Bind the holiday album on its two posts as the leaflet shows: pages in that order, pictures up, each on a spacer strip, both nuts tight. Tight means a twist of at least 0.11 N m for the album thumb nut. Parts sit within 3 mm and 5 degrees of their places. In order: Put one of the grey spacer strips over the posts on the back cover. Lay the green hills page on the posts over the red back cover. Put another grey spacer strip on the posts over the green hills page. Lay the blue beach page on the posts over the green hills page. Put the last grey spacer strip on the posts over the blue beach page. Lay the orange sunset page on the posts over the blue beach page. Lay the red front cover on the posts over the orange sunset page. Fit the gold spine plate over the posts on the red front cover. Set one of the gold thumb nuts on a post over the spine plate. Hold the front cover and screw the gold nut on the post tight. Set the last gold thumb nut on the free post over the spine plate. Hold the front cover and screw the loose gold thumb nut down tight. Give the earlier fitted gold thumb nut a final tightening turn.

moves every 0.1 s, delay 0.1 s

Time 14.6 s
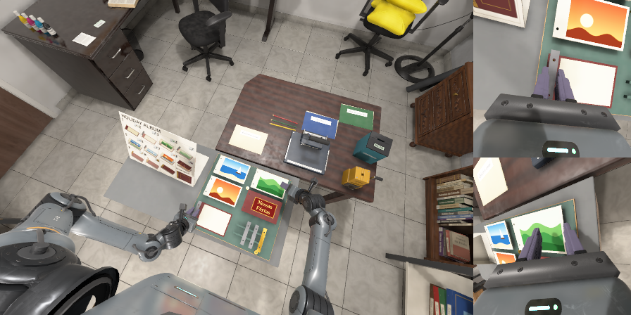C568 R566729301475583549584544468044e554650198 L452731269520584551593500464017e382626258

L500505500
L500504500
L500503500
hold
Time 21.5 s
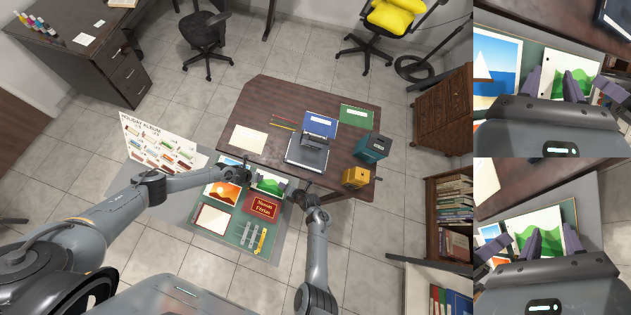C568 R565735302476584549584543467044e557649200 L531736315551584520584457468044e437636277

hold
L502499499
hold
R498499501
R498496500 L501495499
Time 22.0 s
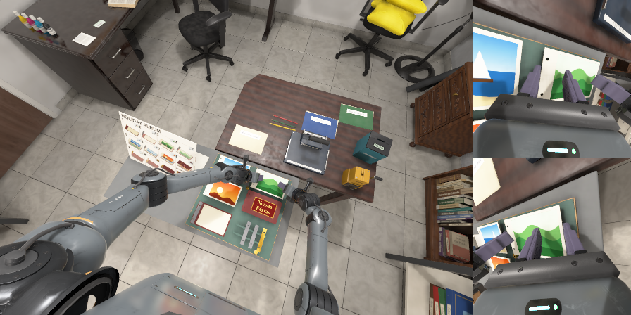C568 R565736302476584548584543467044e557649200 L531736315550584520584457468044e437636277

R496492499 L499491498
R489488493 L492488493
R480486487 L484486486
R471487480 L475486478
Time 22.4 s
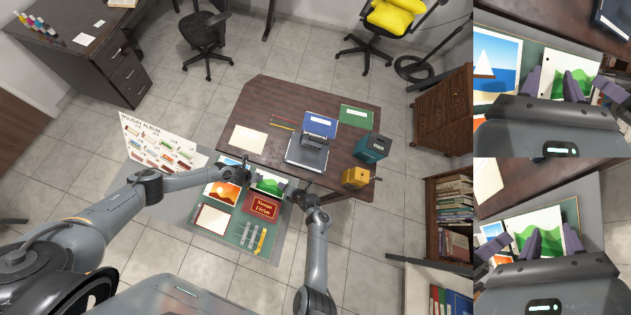C568 R563732301476584548584543468044e556650197 L530733314551584520584457468044e432635278

R466488476e475501468 L470488475
R463491474e473499467 L466491472
R461494473e476497466 L464494471
R459497471e478494466 L463497469
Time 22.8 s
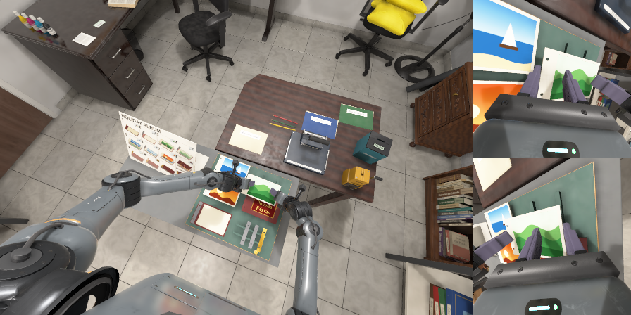C568 R550727291476584548584543467044e546650183 L517727303550584520585457468044e414634275

R459498470e480492466 L463499469
R459499470e482491467 L462499469
R459499471e492491468 L463499469
R460500472e500492470 L464500470
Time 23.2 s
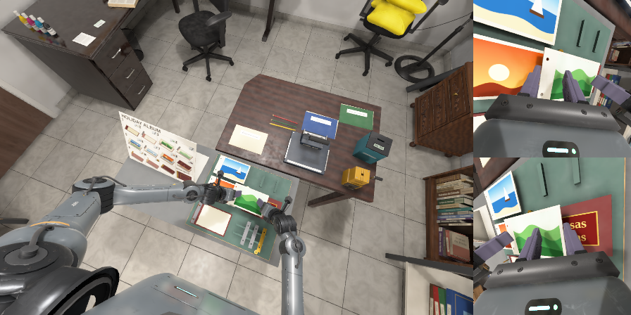C568 R533726278476584548584543467044e538647168 L500726290550584520584457468044e398630270

R462501473e496491474 L466501471
R463502474e499491477 L466503471499501499500
R462502474e503492480 L466503472
R464502474 L467503472
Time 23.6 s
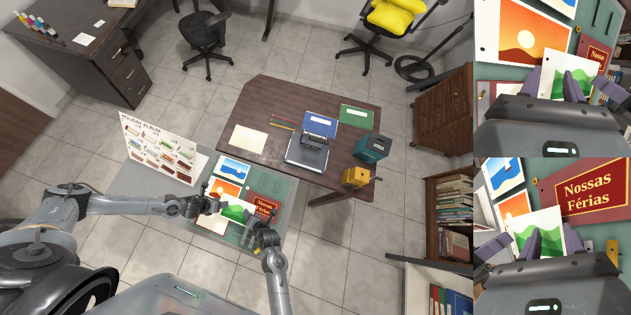C568 R517727265476584548584543467044e538643156 L484727277550584520584457468044e385625264

R465502475e498493485 L469502473
R470502479e505496490 L474502478
R479501486e504497493 L483501485
R488501493 L492500492
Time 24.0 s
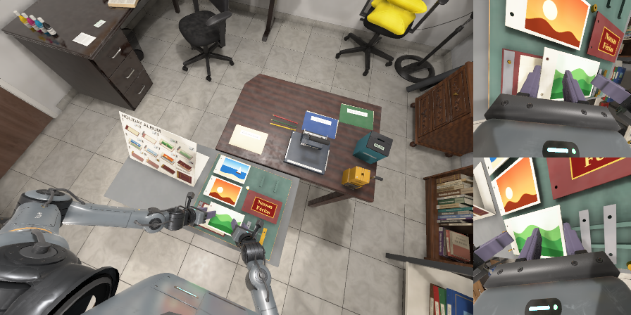C568 R503728254476584548584543467044e539641150 L470728266550584519584457468044e377620259

R493500497 L497500496
hold
L502500498
hold
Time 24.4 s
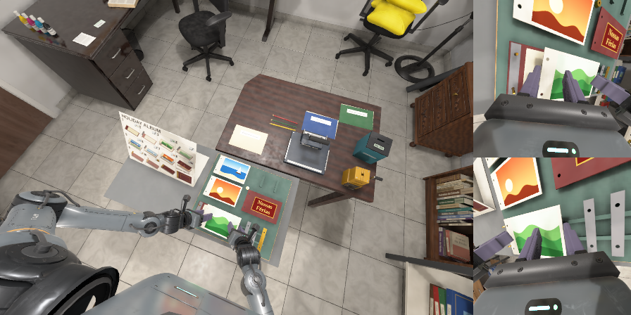C568 R501728252476584548584543467044e539640149 L467728265551584519584457468044e375619258

hold
hold
R494500503 L497500500
R488500505 L491501503500500499500
R480501509 L483501506
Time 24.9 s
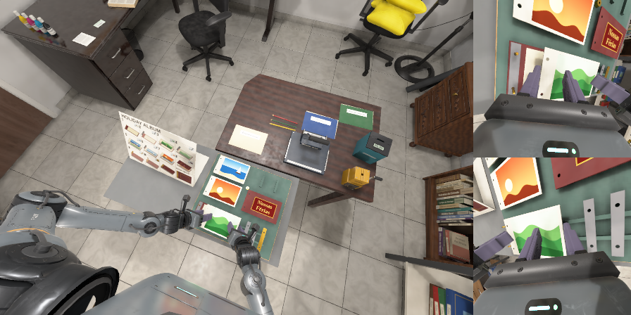C568 R500728252476584548584543467044e538640149 L467729264551584519584457468044e375618258

R476501510e494506514 L479501508
R476501510e500507515 L480501508
R481501509 L484502506
R488501506 L492502503
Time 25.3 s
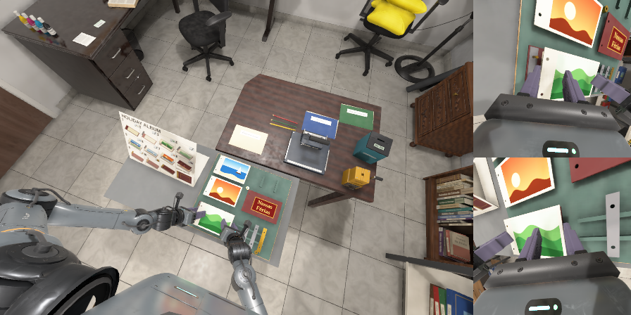C568 R491729256476584548584543468044e536642155 L458729268551584520584457468044e372614258

R493502502 L497503501
R497504501 L501504499
R499504501 L502505499
R499503501 L502504499
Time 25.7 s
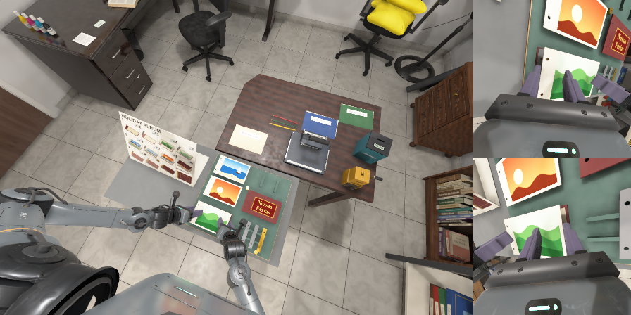C568 R488731257476584548584543467044e535643157 L455731269551584520584457468045e371613258

R498502501 L502503499
R498501501
hold
hold
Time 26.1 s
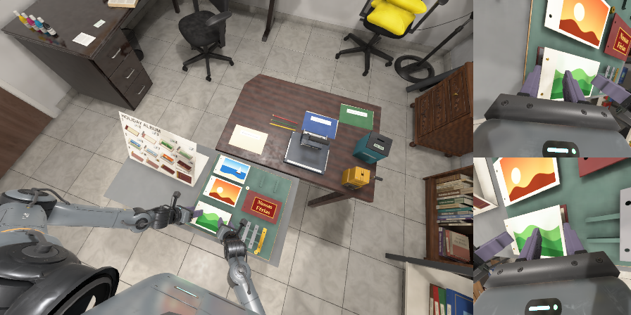C568 R488732257476584548584543468044e535643158 L455732269551584520584457468044e372614258

R498501502 L502500499
L501501500
R498501502 L501502500
R497502501 L501502500
hold
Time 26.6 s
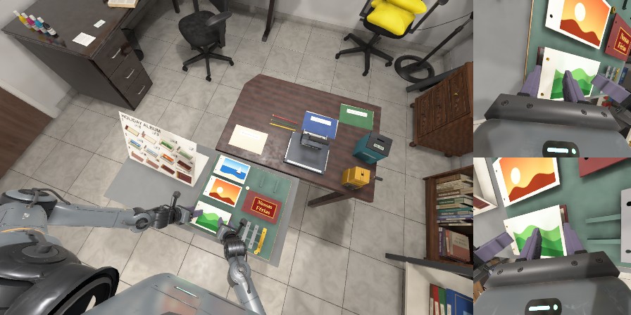C568 R488732257476584548584543468044e535644158 L455733269551584520584457468044e372615258

R498500501 L502501500
hold
hold
R498500501 L501501499
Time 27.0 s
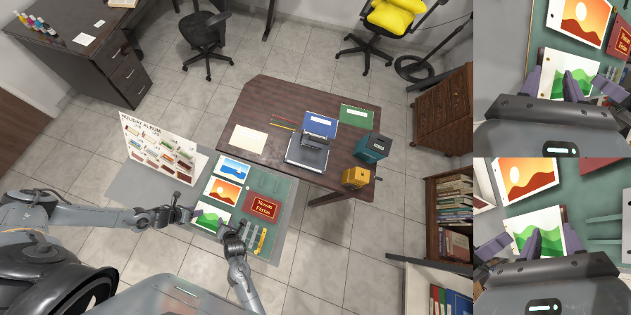C568 R488733257476584548584543468044e535644159 L455733269551584520584456468044e372615258

hold
R498500501
R498501501 L502501500
hold
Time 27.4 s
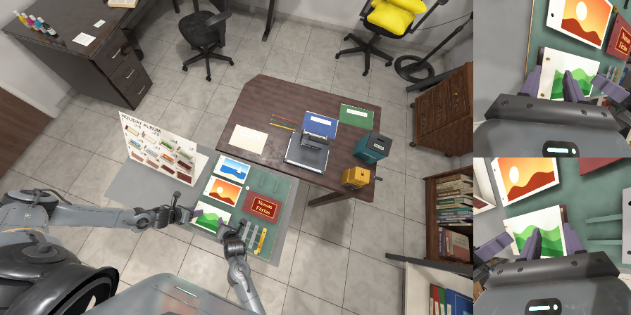C568 R488733257476584548584543468044e535644159 L455734269551584520584456468044e373615258

hold
L501500499500499500500
hold
hold
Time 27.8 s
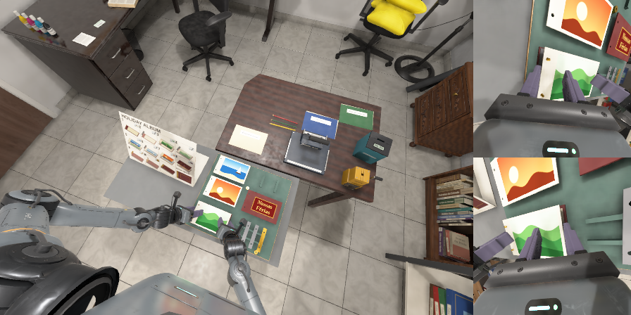C568 R488734257476584548584543468044e535644159 L455734269551584520584457468044e373616258

R498499501 L501499500
R498498501 L501498500
hold
R499498501 L501498500
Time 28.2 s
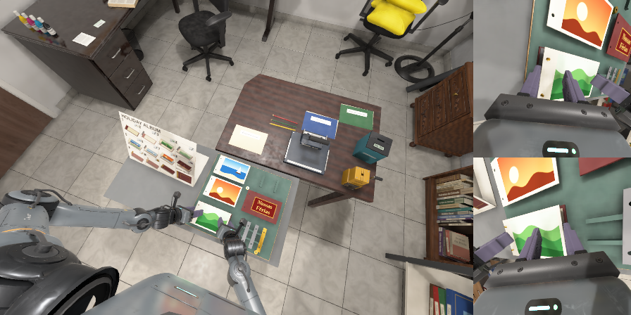C568 R488733257476584548584543468044e535644159 L455734269550584520585457469044e373615258

R499498501
hold
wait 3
L502500500500501499500
R498500500
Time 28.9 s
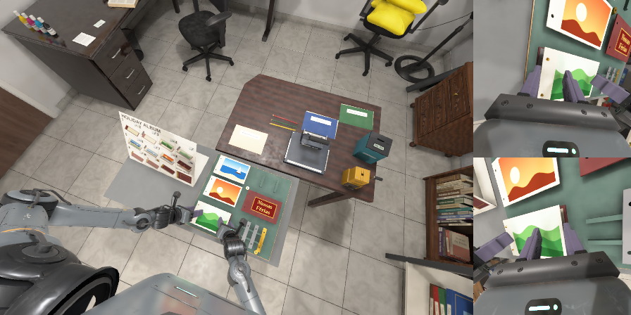C568 R488733257476584548584543468044e535644159 L455733269551584520584457468044e372615258

L501501499
L501501499
R499500500
hold
R499501501 L501501499
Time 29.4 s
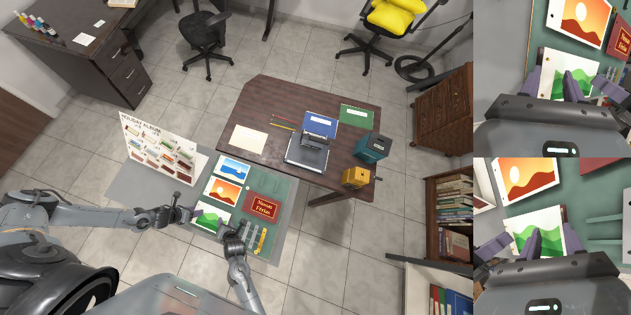C568 R488733257476584548584543468044e535644159 L455733269551584520584456468044e373615258

hold
L501501500
R498501500 L501502500
hold
